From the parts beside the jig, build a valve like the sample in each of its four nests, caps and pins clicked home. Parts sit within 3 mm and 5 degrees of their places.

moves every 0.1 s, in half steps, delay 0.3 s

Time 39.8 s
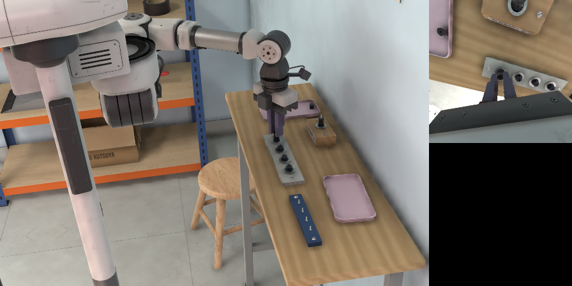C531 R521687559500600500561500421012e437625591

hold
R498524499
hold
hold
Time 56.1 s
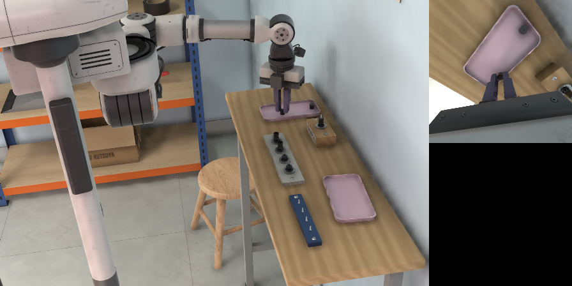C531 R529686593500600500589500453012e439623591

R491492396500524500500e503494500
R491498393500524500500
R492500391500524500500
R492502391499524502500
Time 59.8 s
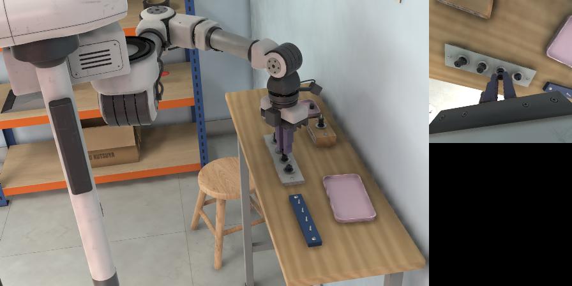C531 R524686537500600500561500421012e452622591

hold
R500516500
R500526500
R500526500e499522502
Re500520500
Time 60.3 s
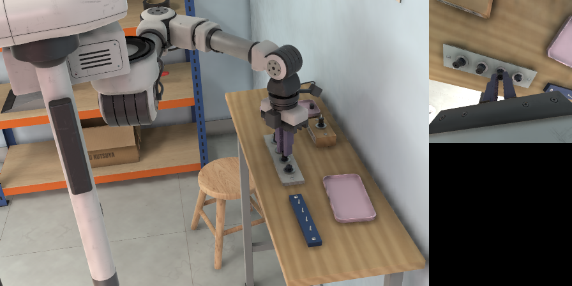C531 R524687537500600500561500421012e453623591

hold
hold
hold
R499506502
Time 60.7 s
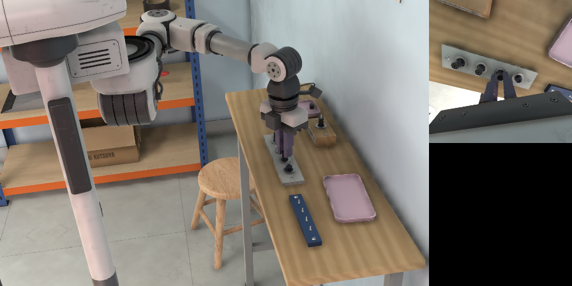C531 R524688537500600500561500420012e453624591

R499496502
R498494499
R498494499
hold
hold
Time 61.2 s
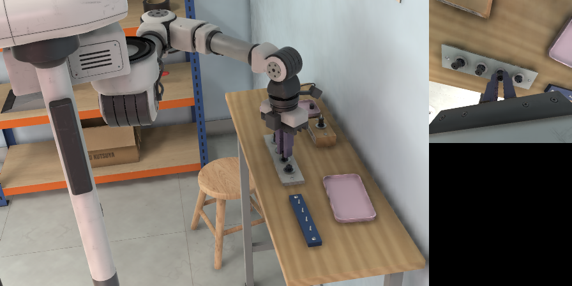C531 R524688537500600500561500421012e452624591

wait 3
R500504500
R500506500500500500514
R500506500
hold
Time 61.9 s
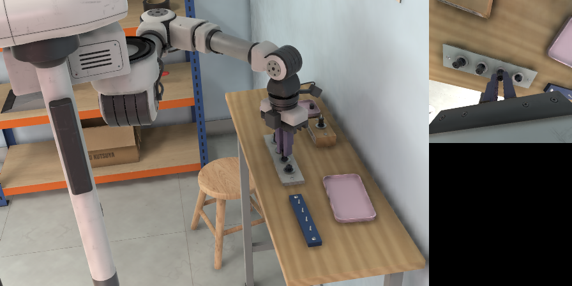C531 R524687537500600500561500421012e452624591

hold
hold
hold
hold
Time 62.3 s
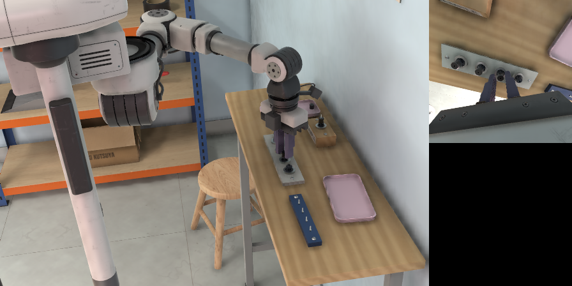C531 R524688537500600500561500421026e452624591

hold
R500482500
R502464507
R513464532500502500500
R525472564
R532484584500504500500
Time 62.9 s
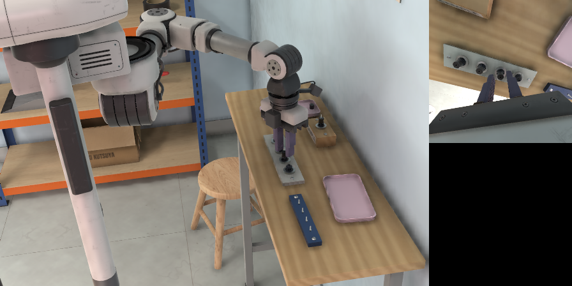C531 R524686537500600500561500421026e452623591

R536496592
R538502596500504500500
R538502596
R538500596
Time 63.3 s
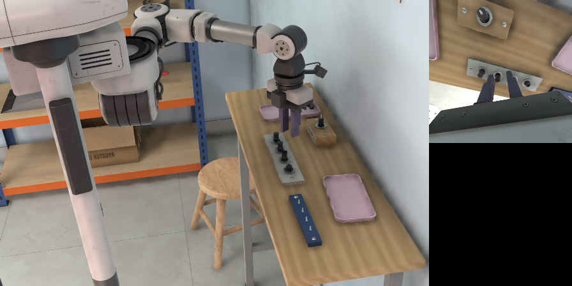C531 R530681551500600500559500419026e449620591

R538500596503504500500
R538500596
R538500596501504498500
R539500594
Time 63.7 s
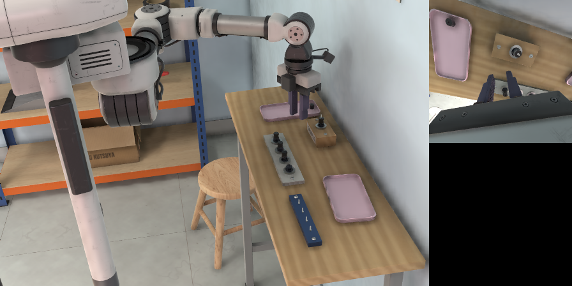C531 R538681572499600499558500418026e449621591

R537502590500504500500
R531508578
R526514562
R515520536
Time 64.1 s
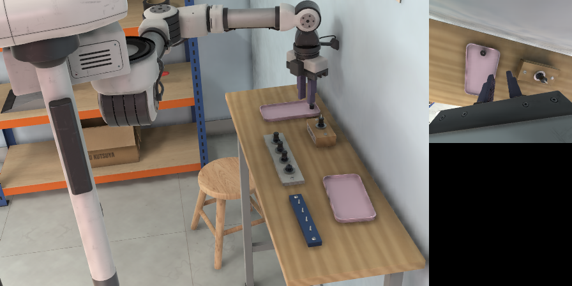C531 R546681592500600499555500417026e455621591

R506522515
R502516504
hold
hold
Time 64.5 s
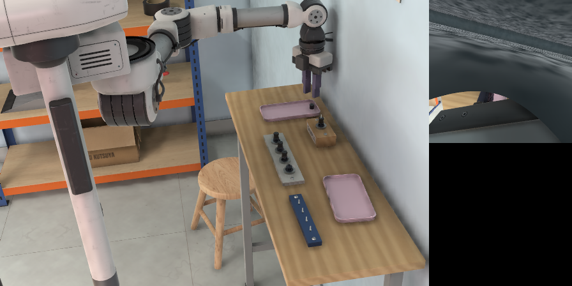C531 R550685604499600499554500416026e461624590

hold
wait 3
R501516498
R501530498
R500534497
